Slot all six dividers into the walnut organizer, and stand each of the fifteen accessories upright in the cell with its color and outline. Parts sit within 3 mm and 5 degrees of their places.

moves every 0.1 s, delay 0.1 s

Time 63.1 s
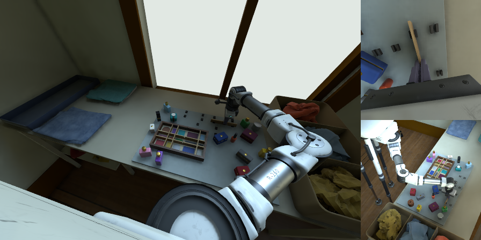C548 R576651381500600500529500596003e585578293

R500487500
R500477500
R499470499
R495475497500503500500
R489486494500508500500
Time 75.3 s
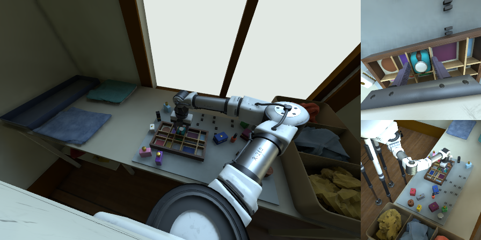C548 R504646362500600500595500470057e573566308

R501485500
R507481499500498500500
R516482497500494500534
R532489494500489500500
R546496491500484500500
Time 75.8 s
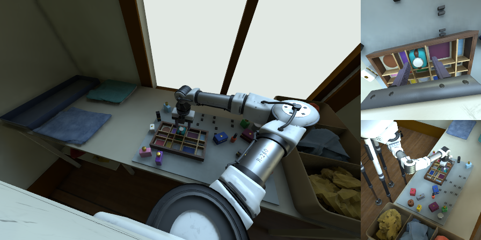C548 R508639361500600500597500474057e575562304

R557500489500480501500
R562500488500477501500
R564500488500476500500
R563500488500477499500
R558501489500479500500
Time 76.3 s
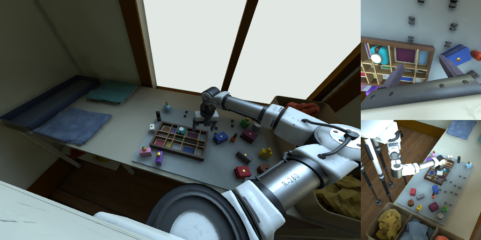C548 R541638355500600500599500516091e590563278

R550501490500482500500
R534505493500487500500
R519509496500492499500
R508507499
R503503500
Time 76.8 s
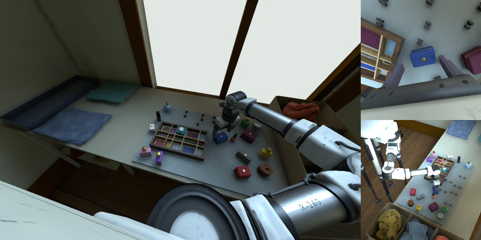C548 R560640351500600500592500539091e593566268

hold
hold
R500506500
R500512500
R501515501
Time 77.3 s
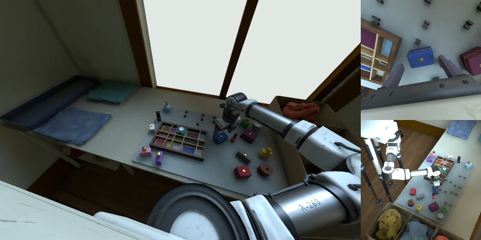C548 R561642351500600500592500540091e594566268

R501514501501500500460
R501509500501500501460
R500504500500500500460
R500501500
R500500500500500500460
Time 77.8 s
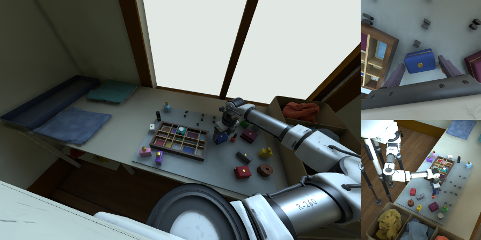C548 R562647351500600500592500539079e594569269

R500500499500500500490
R500500500500500500490
R500500500500500500490
hold
hold
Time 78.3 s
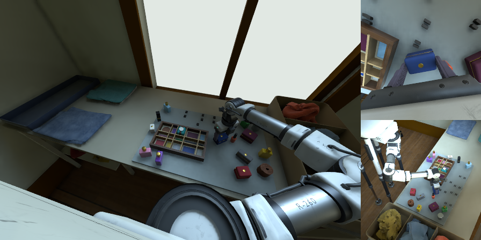C548 R562647351500600500592500539071e594569269

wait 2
R500494500
R500486500
R497477499500502500500
R491472496500504500500e499489496
R478479492500509500500e498489499
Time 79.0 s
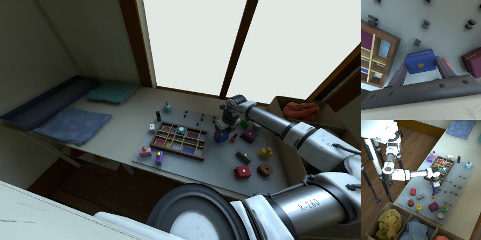C548 R561642351500600500592500538071e594566268

R465490487499515500500e497489504
R453497483499519500500e496490509
R445499479500522500500
R442500478500524500500
R443499478499524501500
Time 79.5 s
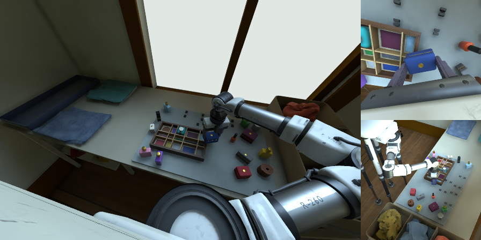C548 R541636343501600500599499511071e592560271

R448500480499522501500
R456500483500519500500
R469500489500513500500
R483500494500508501500
R493500497
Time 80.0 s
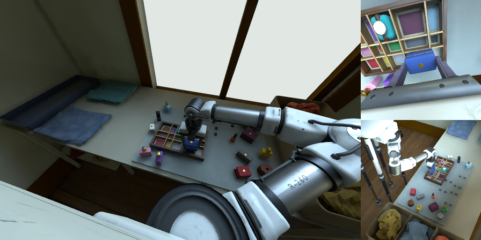C548 R515636334501600500597500475071e587555283

hold
hold
hold
R500503500
R500507500
R500513500
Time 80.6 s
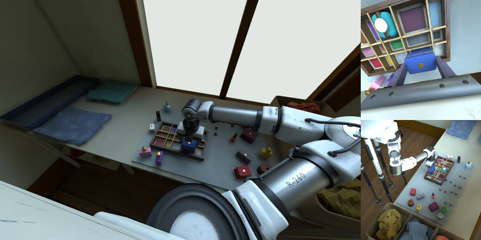C548 R513636333500600500596500471071e586556283

R500517500
R500517500
R500514500
R500508500
R500504500500500500511
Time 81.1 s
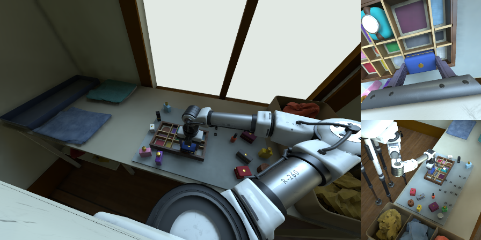C548 R513644333500600500596500472071e586560286

hold
hold
hold
hold
hold
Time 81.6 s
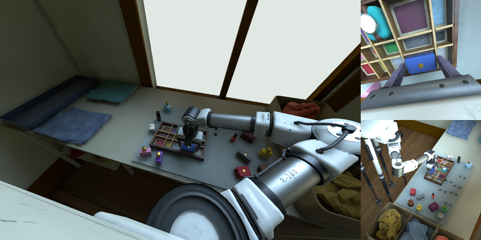C548 R513645333500600500596500472082e586560286

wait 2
R500493500
R501485500
R503476501500499500500
R508471502500498500494
R520478505500494500500e507496480
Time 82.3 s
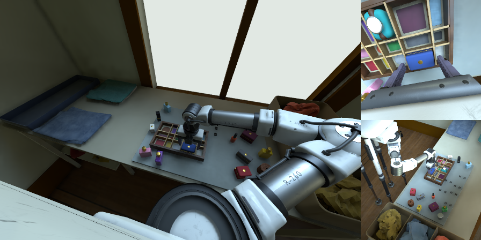C548 R514638333500600500596500473082e587555282

R534490508500489500500
R548497512500484500500
R557499515500481500500
R561500515500480500500
R562501515501480500500
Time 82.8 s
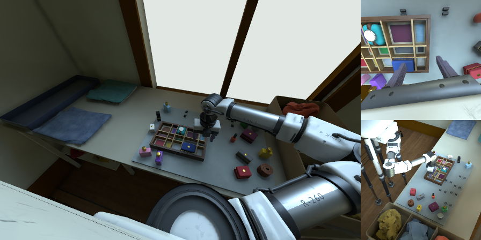C548 R534633338499600500600501495076e591558270

R563501515501479499500
R563500515500479499500
R562500516500479499500
R562501516501479499500
R563501515501480499500
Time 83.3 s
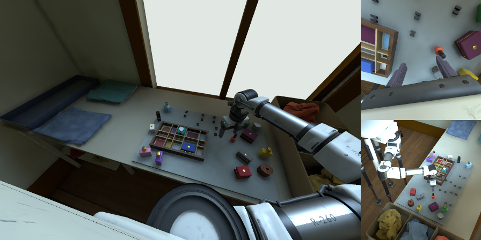C548 R572633347499600500593501536076e595565260

R562501515500480500500
R556506514500481500500
R547513512501484499500
R532516509501489499500
R518515506500493499500
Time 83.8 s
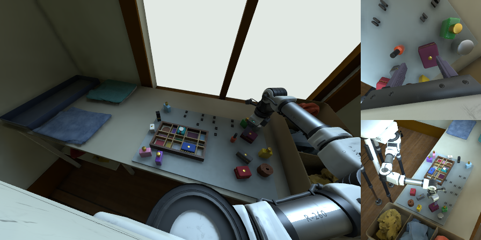C548 R600636353499600500578501563076e595570263

R507510503
hold
hold
hold
R500506501
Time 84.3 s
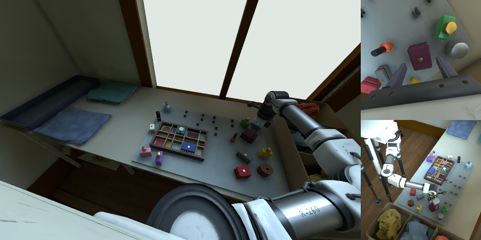C548 R605640354500600500574500567076e595572265

R500512501
R499515500
R499515500500500500460
R499510500500500500460
R500504500500500500460
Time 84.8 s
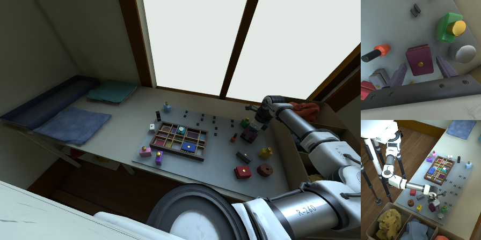C548 R604647355500600500574500567076e595575266

R500501500
R500500500500500500460
R500500500500500500490
R500500500500500500490
R500500500500500500490
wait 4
R500493500
R499484500
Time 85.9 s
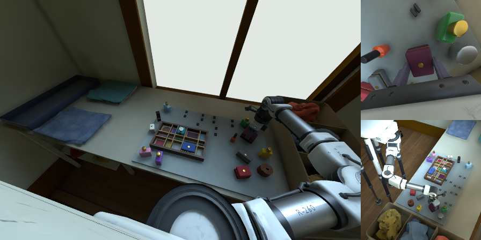C548 R604647355500600500574500567057e595576266

R497469500500499500500
R491458500500498500500
R477458500500496500500
R461466501500493500500
R447480502500490500500
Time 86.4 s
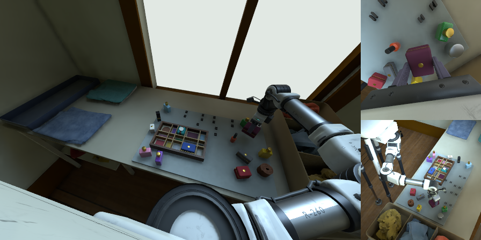C548 R599631355500600500572500570057e594567264

R439492502500488500500
R434498502500488501500
R434499501499488501500
R434500501499488500500e495500521
R434500502500488500500
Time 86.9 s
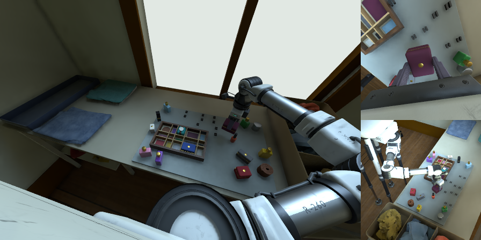C548 R567625356500600500556500583057e592562269

R434501502500487501500
R435503501500487501500
R440513501500489500500
R449522502500491500500
R464523501500493501500
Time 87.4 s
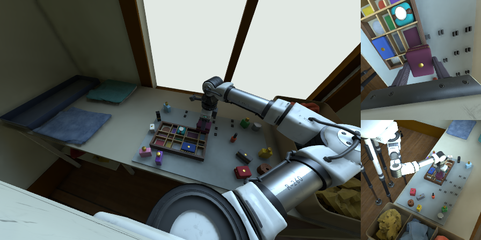C548 R532628357501600500535500594057e587562286

R480518500500496501500
R492510500
R498503500
hold
hold
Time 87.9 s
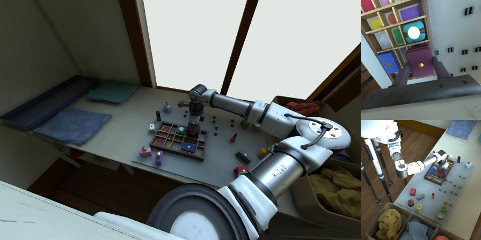C548 R521636357500600500529500596057e584566293

R499503500
R498508500
R499514500
R500517500
R500516500
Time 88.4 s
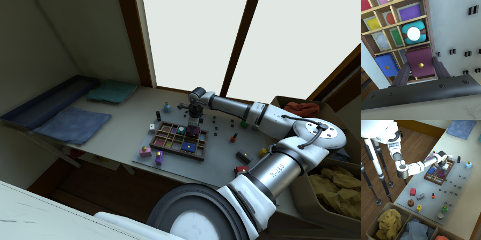C548 R521640357500600500529500596057e584568294

R500513500
R500509500
R500505500500500500511
hold
hold
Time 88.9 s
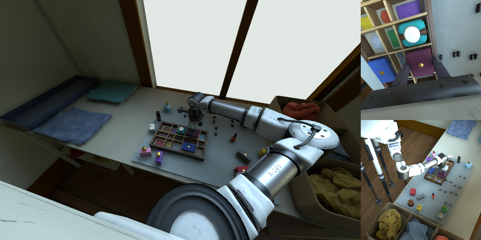C548 R521645357500600500529500596057e584571295

hold
hold
hold
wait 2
R500494500
R499487500
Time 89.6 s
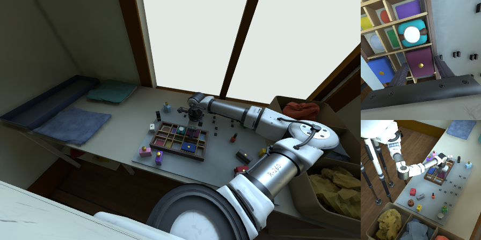C548 R521645357500600500529500596068e584570294

R496484501500499500500
R492485502500498500496
R480491504500496500500
R466497506500493500500
R453500510500490500500
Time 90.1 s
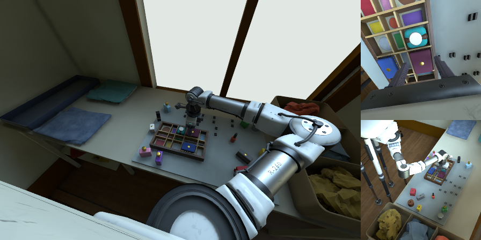C548 R516639358500600500526500597068e582567297

R444500512500489500500
R440500512500488500500
R440500512500488500500
R441501511500488500500
R442501511501488501500
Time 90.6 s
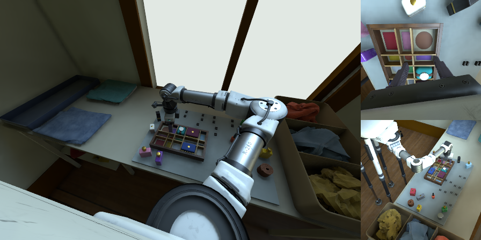C548 R487638364500600499505501600064e563568318

R448500511501489501500
R456500509500490500500
R470504506500493500500
R483507503
R493505502501499501500
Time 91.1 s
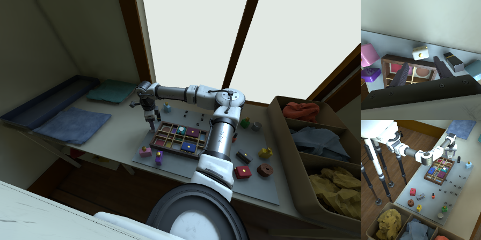C548 R461639369501600499486501599064e542570331

R498501501
hold
hold
R500505499
R500511499
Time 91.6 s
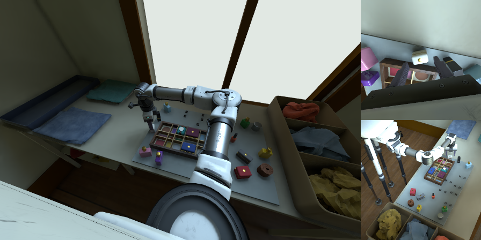C548 R459641370500600500485500599064e541571332

R499514498
R499513499500501500460
R500509499500501500460
R500504500500500500460
R500501500
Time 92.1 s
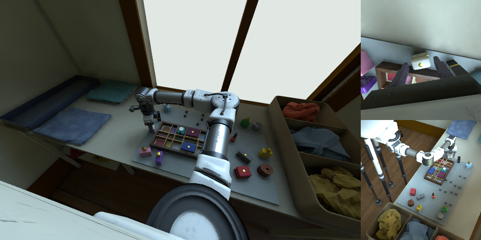C548 R459647369500600500486500599062e541574332

R500501500500500500460
R500500500500500500490
R500500500500500500490
R500500500500500500490
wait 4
R500495500
R501487500
R503474498
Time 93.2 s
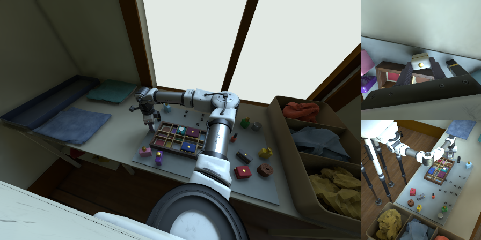C548 R459645369500600500486500599045e541574332

R508466495500501500500e510486494
R518469489500504500500
R530479483499506500500
R542489477499507499500
R549496472500509499500
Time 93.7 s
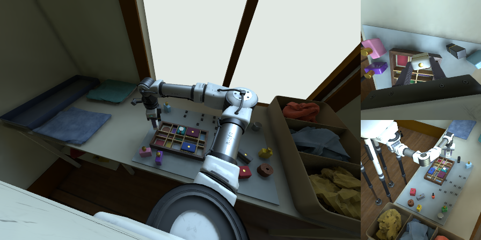C548 R472631362500600500494500600045e554566324

R552499470500509500500
R553500469499509500500
R553500469499510500500
R552500469499510500500
R552500469499509500500
